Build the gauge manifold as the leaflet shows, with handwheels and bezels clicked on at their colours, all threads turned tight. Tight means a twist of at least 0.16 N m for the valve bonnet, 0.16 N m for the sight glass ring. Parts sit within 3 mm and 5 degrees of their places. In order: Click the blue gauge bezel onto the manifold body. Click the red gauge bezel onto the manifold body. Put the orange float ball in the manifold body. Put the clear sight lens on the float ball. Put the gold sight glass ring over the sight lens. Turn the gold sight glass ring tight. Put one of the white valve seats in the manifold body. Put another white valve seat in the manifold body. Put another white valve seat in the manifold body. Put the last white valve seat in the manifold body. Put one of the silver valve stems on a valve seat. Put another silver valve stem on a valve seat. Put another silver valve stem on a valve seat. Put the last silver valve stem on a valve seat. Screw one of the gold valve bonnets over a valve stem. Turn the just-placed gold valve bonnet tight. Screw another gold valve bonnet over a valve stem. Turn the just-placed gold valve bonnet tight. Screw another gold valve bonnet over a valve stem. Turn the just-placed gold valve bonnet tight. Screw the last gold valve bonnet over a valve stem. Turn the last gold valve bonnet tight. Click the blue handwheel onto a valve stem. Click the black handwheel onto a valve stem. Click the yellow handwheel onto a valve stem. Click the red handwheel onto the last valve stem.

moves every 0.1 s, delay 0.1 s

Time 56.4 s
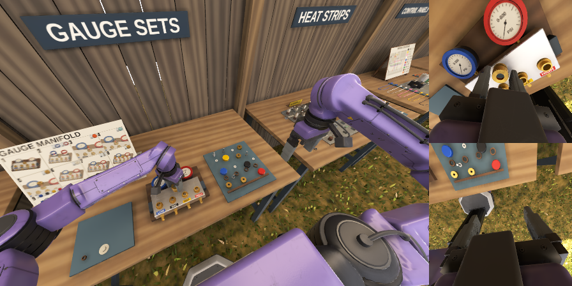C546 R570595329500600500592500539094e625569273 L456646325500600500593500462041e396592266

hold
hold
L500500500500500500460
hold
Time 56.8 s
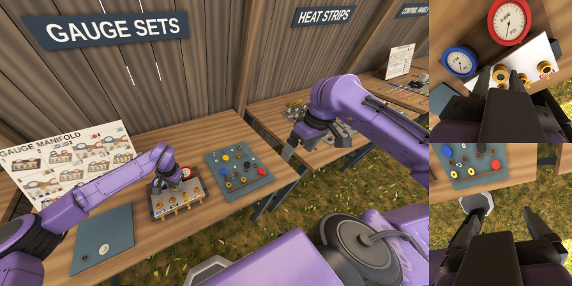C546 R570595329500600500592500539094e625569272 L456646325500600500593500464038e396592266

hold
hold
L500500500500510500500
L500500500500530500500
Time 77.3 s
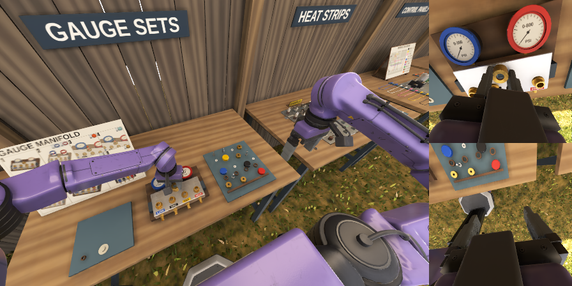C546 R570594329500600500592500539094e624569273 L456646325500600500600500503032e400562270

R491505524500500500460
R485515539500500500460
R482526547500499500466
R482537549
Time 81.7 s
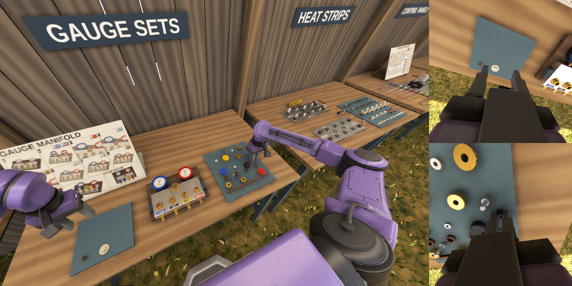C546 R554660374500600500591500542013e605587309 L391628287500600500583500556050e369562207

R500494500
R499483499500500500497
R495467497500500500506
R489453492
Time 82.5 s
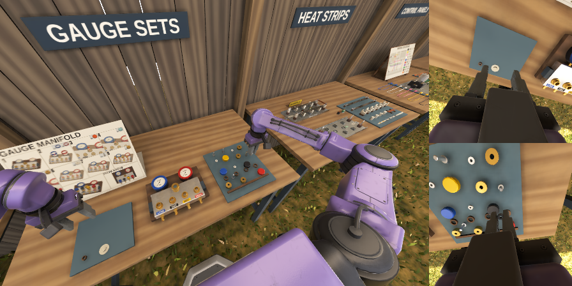C546 R544638367500600501591500542013e605581310 L391628287500600500583500556050e368562207

R446483467e482504516
R444490466e479503518
R443496465e475503520
R443499465e471505521
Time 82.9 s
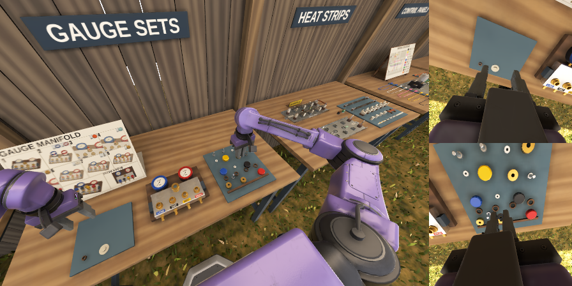C546 R525633356501600500591499542013e598582316 L391628287500600500583500556050e369562207

R443500465e468506521
R443500465e464505521
R444500465e459502521
R443500465e456501520
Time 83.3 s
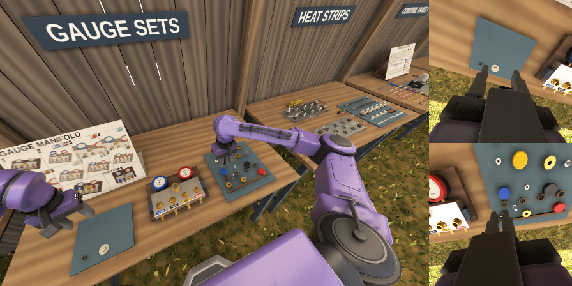C546 R504634344501600500591499542013e585584324 L391628287500600500583500556050e369562207

R443500465e453501518
R443500465e449500516
R444500465e447499513
R444500465e444501509
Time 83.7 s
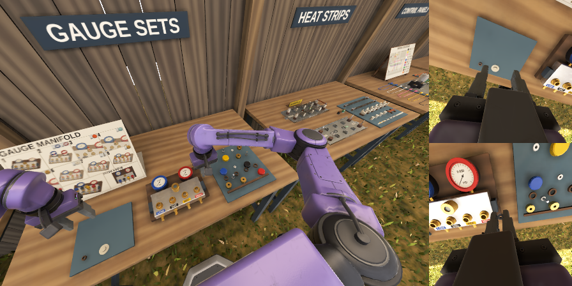C546 R484633332501600500591499542013e568583330 L391627287500600500583501556050e369561207

R443500465e442500505
R443500465e441500501
R444502466e441499497
R444504466e442501493
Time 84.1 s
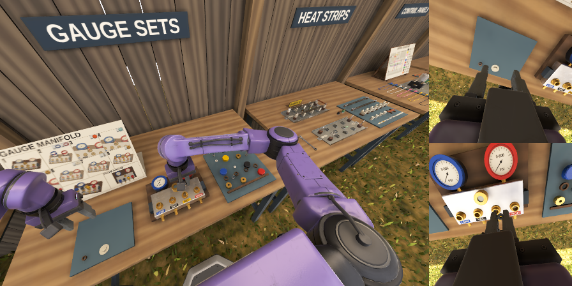C546 R464634319501600500591499542013e547583331 L391628287500600500583501556050e369562207

R446508467e445502489
R451513470e450506486
R461517476e461510486
R473522484e474514488
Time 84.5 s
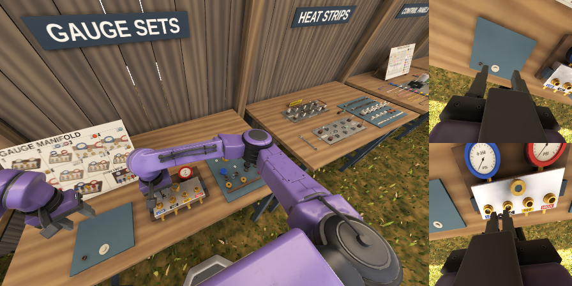C546 R447638309501600500591499542013e529584327 L391628287500600500583500556050e369562207

R485520492e486514492 L501500500
R494516497
R499510500
hold
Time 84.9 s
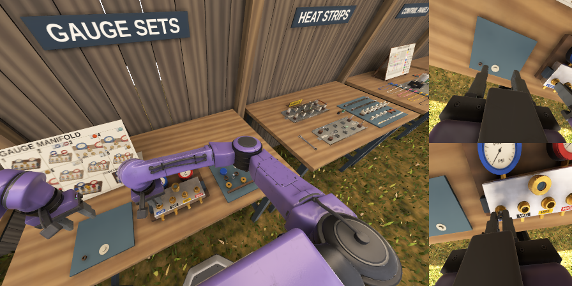C546 R443643306500600500591500542013e525588324 L391628287500600500583500556050e369562207

R500503500
R500501500
hold
hold
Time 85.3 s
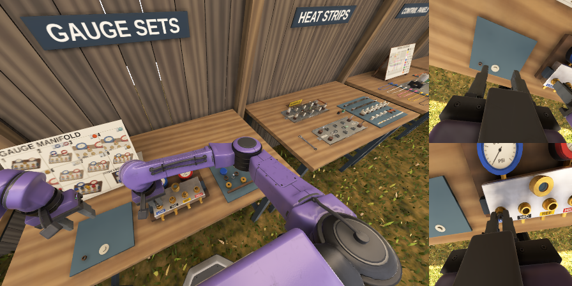C546 R443644306500600500591500542013e525588324 L392628287500600500583500556050e369562207

R501501500
R501503499
R501504499
R501504499
R500503500
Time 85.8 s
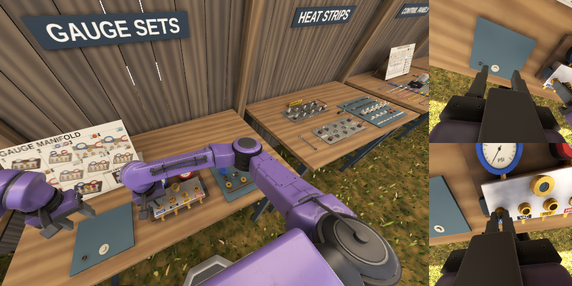C546 R443645306500600500591500542013e525589324 L391628287500600500583500556050e369562207

hold
hold
R500500500500500500511
hold
hold
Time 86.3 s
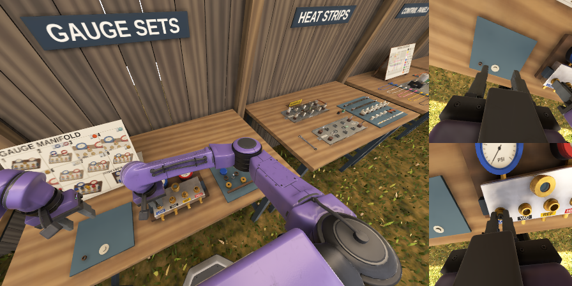C546 R443646306500600500591500542024e525589324 L391628287500600500583500556050e369562207

hold
R501498501
R505491505
R510484511e511493506
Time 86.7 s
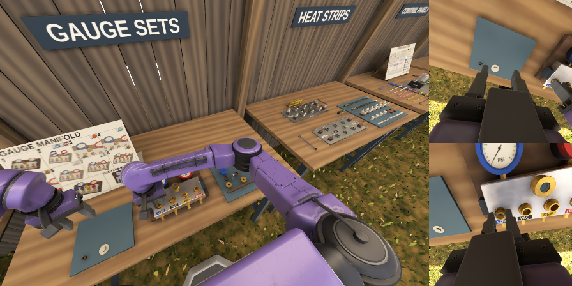C546 R443646306500600500591500542024e525589325 L391628287500600500583500556050e369562207

R521481523e522493510
R532484535500499500500e536495513
R540489544e543497513
R544494548e546498511
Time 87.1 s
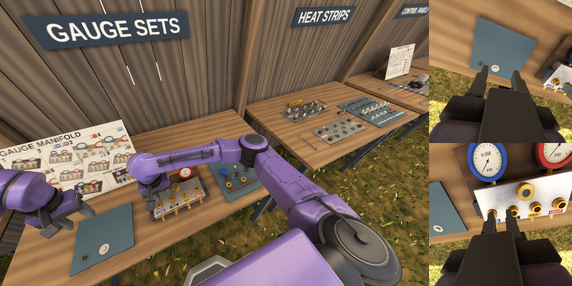C546 R451640315500600500591500542024e536586329 L392628287500600500583500556050e369562207

R544497548e546500508
R544499548e544501505
R543499547e543502502
R543499548500499499500e540501500
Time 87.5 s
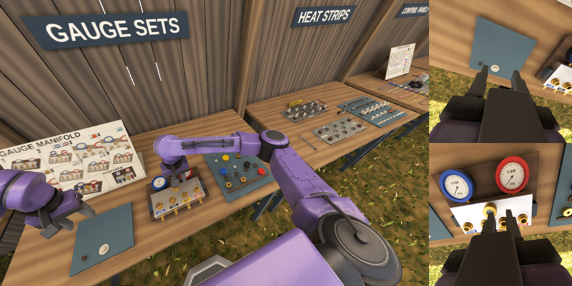C546 R466638332500600500590500543024e552587331 L391627287500600500583500556050e369561207

R544500548e537502498
R544501549e534501497
R544502548e531501496
R543504548500499500500e529501495
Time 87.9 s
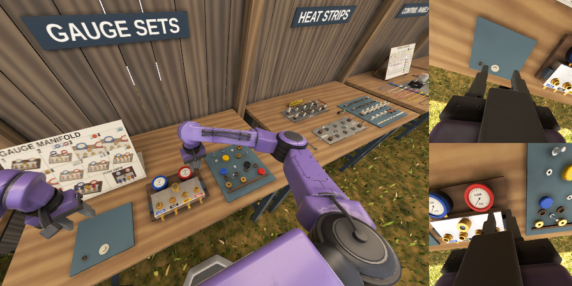C546 R482638348500600500590500544024e565587330 L391628287500600500583500556050e369562207

R543509547e525504494
R541515545e520507494
R535524538e515511494
R526531529e508514495
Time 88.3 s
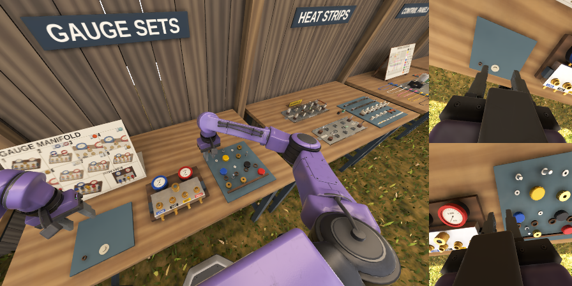C546 R497642365500600499590500544024e572590328 L391628287500600500583500556050e369562207

R515533517
R507530508
R501521502
R500514499
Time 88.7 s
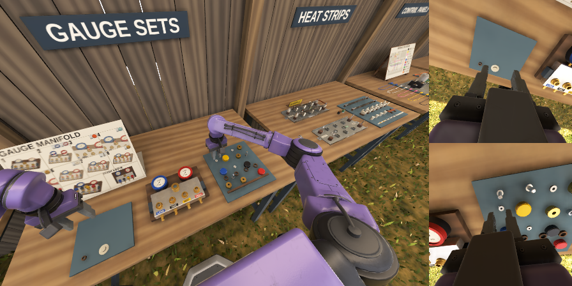C546 R502653371500600499590500544024e573594326 L391627287500600500583500556050e369562207

R499507499
hold
R500501500
hold
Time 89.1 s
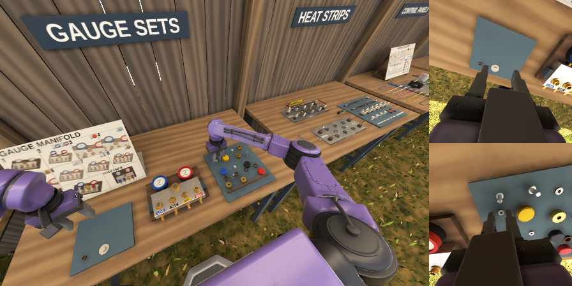C546 R502656371500600500590500544024e573594326 L391627287500600500583500556050e369562207

hold
R501507500
R501513500
R501514500
hold
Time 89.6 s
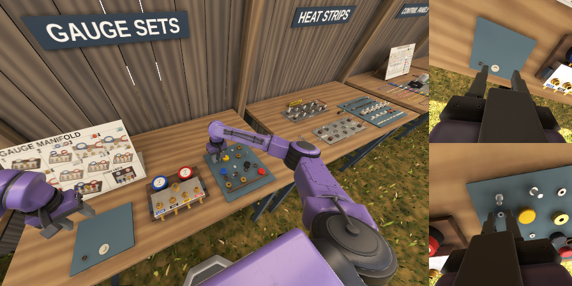C546 R502659371500600500590500544024e573595326 L391627287500600500583500556050e369562207

hold
R500500500
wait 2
R500500500500500500486
hold
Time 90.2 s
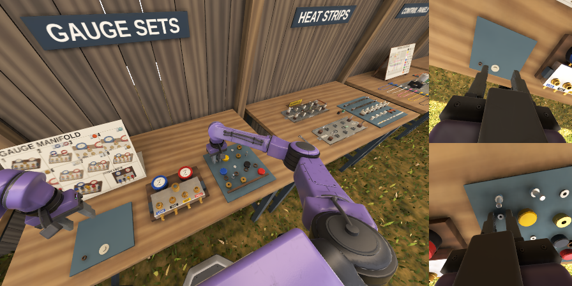C546 R502660371500600500590500544023e573595326 L391627287500600500583500556050e369562207

hold
hold
R500494499500500500497e501501499
R499483499500500500497e502497500
R496469494500500500505e503490502
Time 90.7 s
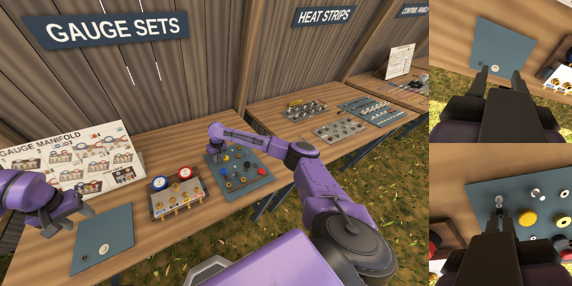C546 R502659371500600500590500544013e573596326 L391628287500600500583500556050e369562207

R490456487e502483504
R481453475e497480506
R472458465e492482506
R466470456e487487506
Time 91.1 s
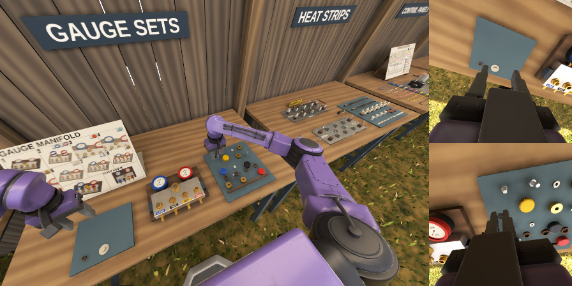C546 R498644365500600500590500544013e572589327 L391628287500600500583500556050e368562207

R462480452e482491506
R460489449e477494506
R459494448e471495506
R459497448e468497505
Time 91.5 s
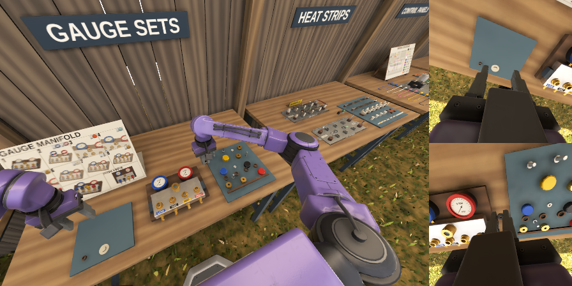C546 R485637349500600500590500544013e565587330 L391628287500600500583500556050e369562207

R459500448e466500503
R460501448e463499502
R459502448e460500500
R461504450e460501498
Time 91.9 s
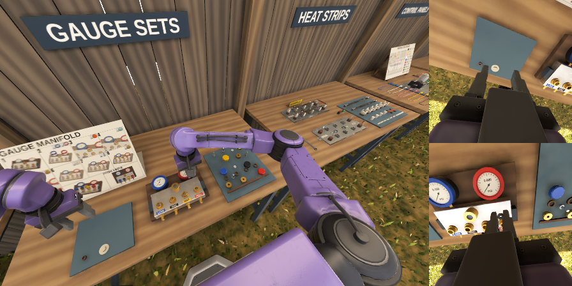C546 R470637330500600500590500544013e552586331 L391627287500600500583500556050e369562207

R464506454e461501496
R470509462e468503495
R478513471e474508494
R486513482
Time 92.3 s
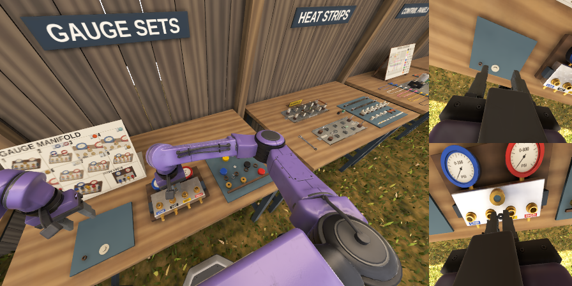C546 R458640315501600500590500544013e540587329 L392628287500600500583500556050e369562207

R494512491
R498508497
R500505500
hold
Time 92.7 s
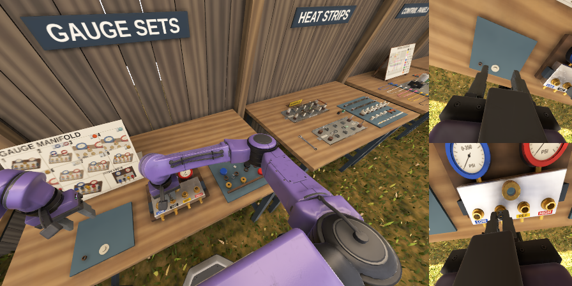C546 R455644312500600500590500544013e537589328 L391628287500600500583500556050e369562207

hold
hold
hold
R500502500
R500504500
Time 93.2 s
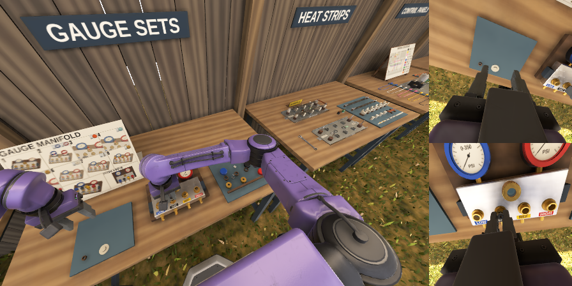C546 R455644312500600500590500544013e538589328 L391628287500600500583500556050e369562207

R500505500
R500505500
hold
hold
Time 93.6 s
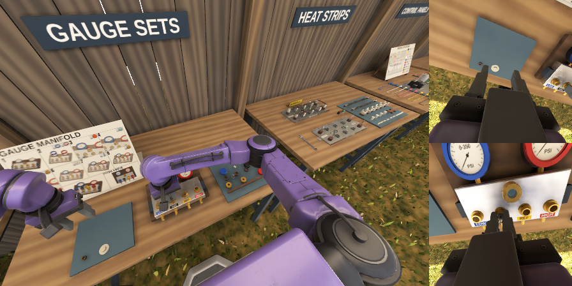C546 R455646312500600500590500544013e538590328 L391628287500600500583500556050e369562207

hold
R500500500500500500511
hold
hold
hold
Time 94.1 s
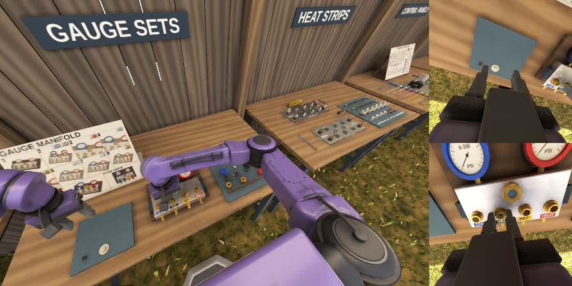C546 R455646312500600500590500544024e538590328 L391628287500600500583500556050e369562207

R502494500
R504483502
R514472509e515485506
R527467519e529483508
